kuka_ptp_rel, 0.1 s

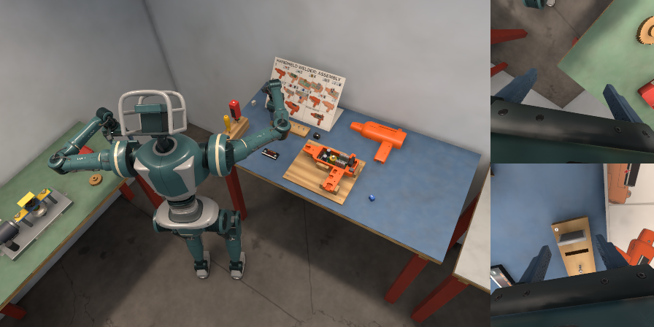R joints 69 52 -65 64 -105 92 -50, 545 -429 71, 0 0 -100, 87 -50 0, 74. L joints 132 97 -124 130 -89 98 -146, 299 386 154, 1 0 -100, 1 100 0, 110. Torso joints 425. Base. Camera -830 -514 1471, 59 14 -80, 7 -99 -12

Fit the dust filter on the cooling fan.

R: PTP_REL {A1 -0.34, A2 -0.12, A3 -0.08, A4 -0.21, A5 -0.06, A6 -0.45, A7 -0.07}
L: PTP_REL {A1 0.00, A2 -0.05, A3 -0.01, A4 -0.01, A5 0.01, A6 -0.02, A7 0.03}
